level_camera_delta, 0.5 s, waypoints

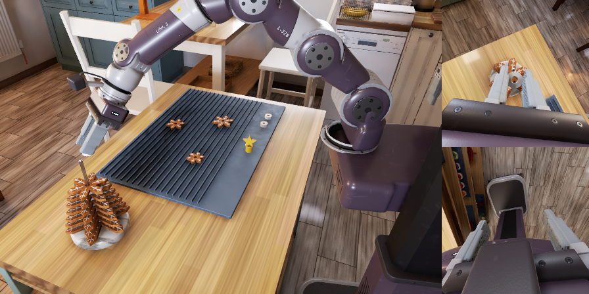R 632 419 795, 0 100 0, 99 0 -14, 94. L -298 430 596, -52 79 -32, -53 -1 85, 25. Base. Camera 693, 0 59 81, 100 -1 0

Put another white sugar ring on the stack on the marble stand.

R500500500 L480515490500500500496 B501500500
